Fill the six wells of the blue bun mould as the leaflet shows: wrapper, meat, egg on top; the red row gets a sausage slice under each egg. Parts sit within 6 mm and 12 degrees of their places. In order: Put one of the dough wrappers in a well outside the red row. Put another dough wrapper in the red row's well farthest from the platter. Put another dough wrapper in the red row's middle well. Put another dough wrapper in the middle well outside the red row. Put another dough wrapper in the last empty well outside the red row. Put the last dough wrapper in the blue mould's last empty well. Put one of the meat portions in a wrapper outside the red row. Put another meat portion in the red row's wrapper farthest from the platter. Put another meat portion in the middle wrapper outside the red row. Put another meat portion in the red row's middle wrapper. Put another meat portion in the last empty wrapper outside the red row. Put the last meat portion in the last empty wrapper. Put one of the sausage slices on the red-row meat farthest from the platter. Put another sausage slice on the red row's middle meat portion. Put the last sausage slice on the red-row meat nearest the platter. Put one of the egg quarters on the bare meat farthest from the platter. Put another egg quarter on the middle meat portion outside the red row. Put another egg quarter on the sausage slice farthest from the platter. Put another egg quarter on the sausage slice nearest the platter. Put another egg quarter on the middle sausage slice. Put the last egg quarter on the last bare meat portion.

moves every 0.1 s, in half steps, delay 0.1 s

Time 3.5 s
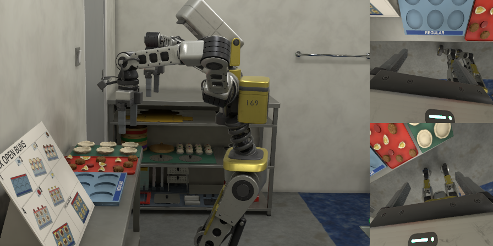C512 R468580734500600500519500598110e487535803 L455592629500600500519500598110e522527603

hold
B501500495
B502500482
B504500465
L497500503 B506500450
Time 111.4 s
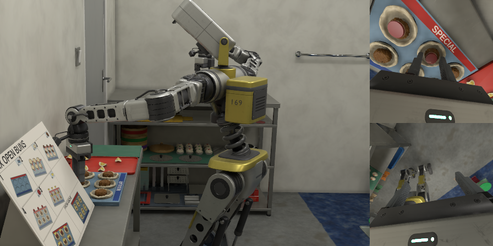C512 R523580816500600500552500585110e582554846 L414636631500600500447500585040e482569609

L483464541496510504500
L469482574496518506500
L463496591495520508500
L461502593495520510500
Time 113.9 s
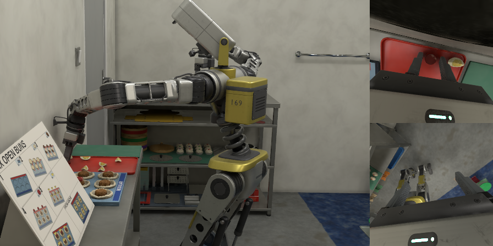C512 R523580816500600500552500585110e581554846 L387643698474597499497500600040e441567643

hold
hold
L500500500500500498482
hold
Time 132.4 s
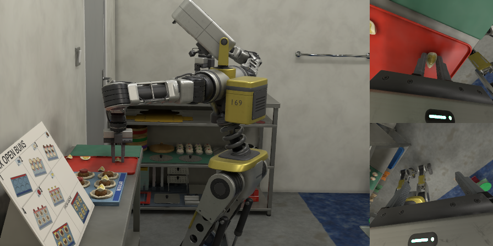C512 R523580816500600500552500585110e582554846 L436644707500600500599500515025e444567639

L500496500500498500500
L500472496500496500500
L497452488500490500500
L491456463500468498500
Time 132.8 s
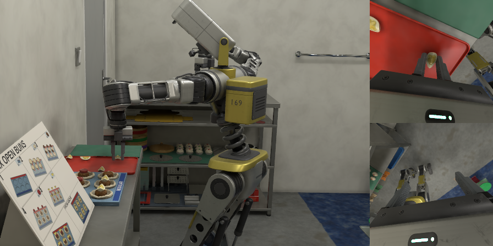C512 R523580816500600500552500585110e582554846 L436640706499600501598500517024e445566638

L487474437500444498500
L484486423500434500500
L482492421498432500500
L482494423498432500500
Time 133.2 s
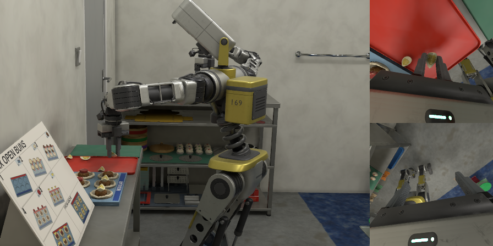C512 R523580816500600500552500585110e582554846 L433634692500600501583500556024e454566627

L482496423500432500500
L484496423500432500500
L484494423498432500500
L482494423498432500500
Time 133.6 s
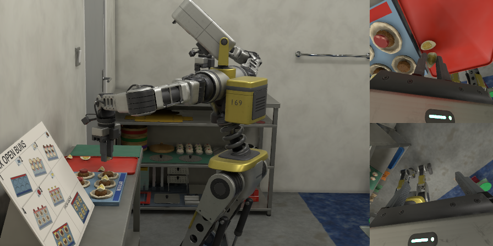C512 R523580816500600500552500585110e582554846 L429633676500600500543500590024e466567616

L482496423500432500500e550512476
L482496423500432500500e549514478
L484494425500432500500e543514483
L484494423500434500500
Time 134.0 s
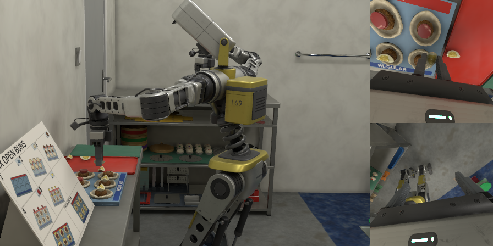C512 R523580816500600500552500585110e581554846 L425632659500600500492500600024e477569611

L482496423498434500500
L482494423498432500500
L482494423500432500500
L484494423500432500500
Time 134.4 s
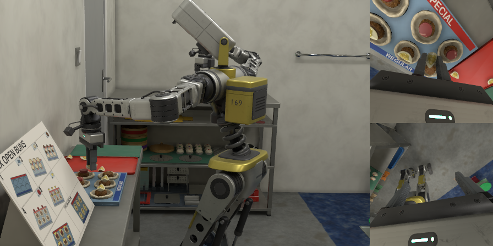C512 R523580816500600500552500585110e582554846 L422631641500600500443500582024e485570608

L484496423498432500500e514508497
L482494423498434500500
L482494423500434500500
L482496423500432500500
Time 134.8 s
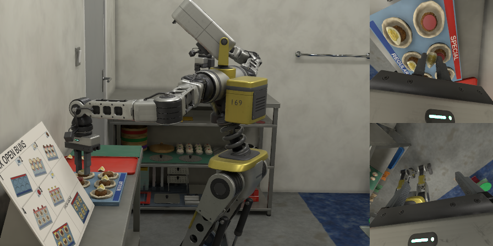C512 R523580816500600500552500585110e582554846 L418630624500600500410500544024e488571607

L483496427498434500500
L488496443498450500500
L491496463498466502500
L495498480498482502500
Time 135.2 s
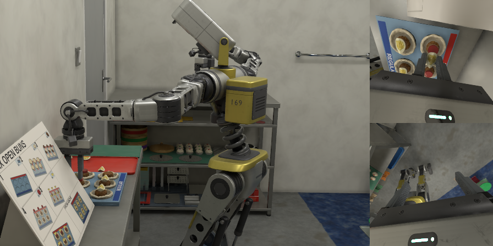C512 R523580816500600500552500585110e582554846 L415629610500600500400500501024e487570607

Le498506500
hold
hold
L500514502
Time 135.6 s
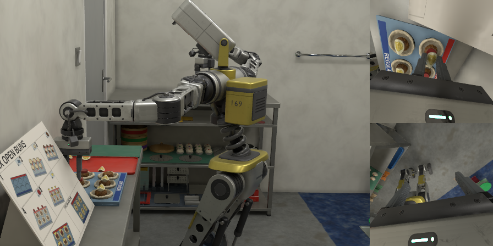C512 R523580816500600500552500585110e581555846 L414629609500600500400500496024e487571608

L500528502502502500500
L500528500
L500520500
L500512500
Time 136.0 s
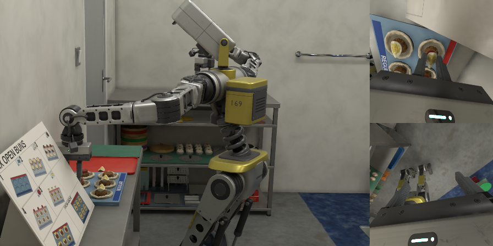C512 R523580816500600500552500585110e581555846 L414634609500600501400500497024e486571608

L500506500500500500513
L500502500
hold
hold
L500496500
